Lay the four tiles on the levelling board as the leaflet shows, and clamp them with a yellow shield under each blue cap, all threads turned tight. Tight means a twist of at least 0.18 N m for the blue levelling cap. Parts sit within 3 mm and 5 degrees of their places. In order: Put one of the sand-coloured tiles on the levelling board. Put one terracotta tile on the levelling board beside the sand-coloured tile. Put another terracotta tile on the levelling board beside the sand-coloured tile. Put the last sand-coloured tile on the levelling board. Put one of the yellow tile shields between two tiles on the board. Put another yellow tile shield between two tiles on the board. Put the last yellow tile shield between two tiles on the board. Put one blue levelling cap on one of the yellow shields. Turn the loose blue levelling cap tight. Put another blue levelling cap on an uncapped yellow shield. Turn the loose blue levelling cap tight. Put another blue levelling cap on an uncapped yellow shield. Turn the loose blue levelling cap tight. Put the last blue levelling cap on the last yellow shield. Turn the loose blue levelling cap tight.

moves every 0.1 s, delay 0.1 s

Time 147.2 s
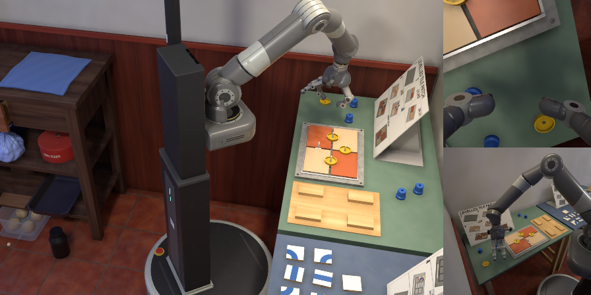C539 R618824735493600504419492558050t500462659i530624657m500535661r470624657e575696669

R502502555501496499500
R502506552501496499500
R502514540500497499500
R502524522
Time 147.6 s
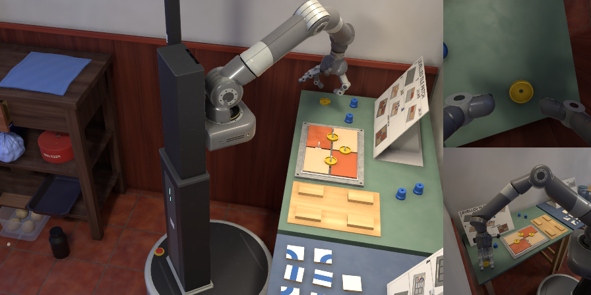C539 R619826759493600504416492554050t500462659i530624657m500535661r470624657e578706685

R501525509
R501520502
R500512500
R500505499501499500500
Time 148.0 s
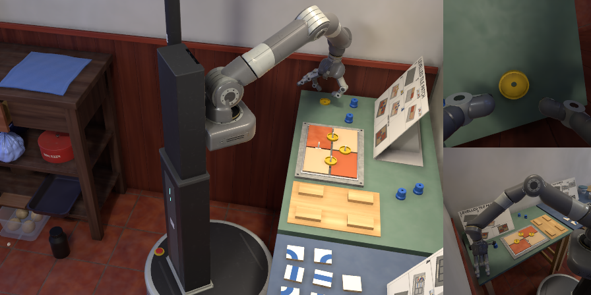C539 R619835766493600503415492553050t500462659i530624657m500535661r470624657e580715692

R500501499
R500500499
hold
R500502500
